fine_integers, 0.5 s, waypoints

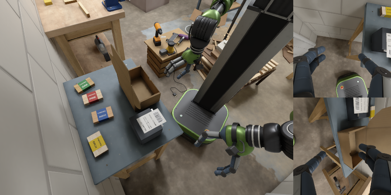R 359 -245 143, 55 -30 -78, 67 -40 63, 82, tips 0 -50 145, 12 49 147, -12 49 147. L 617 40 160, 50 -20 -84, -36 -93 1, 83, tips 0 50 146, 12 -50 147, -12 -50 147. Base. Camera 810 -91 662, -43 -30 -85, -59 80 2
35888,-24476,14295,21882,12621,4710,8233,0,-5003,14506,1151,4942,14664,-1152,4937,14664,61686,4008,16044,28678,-5232,8285,8309,0,5044,14589,1152,-4976,14660,-1151,-4975,14660,0,0,0

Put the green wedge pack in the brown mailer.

35623,-24242,14491,21818,12592,4734,8276,0,-5034,14508,1152,4941,14619,-1152,4937,14619,61388,4302,16242,28643,-5220,8340,8312,0,5073,14587,1151,-4968,14588,-1151,-4968,14588,1610,-1332,-427
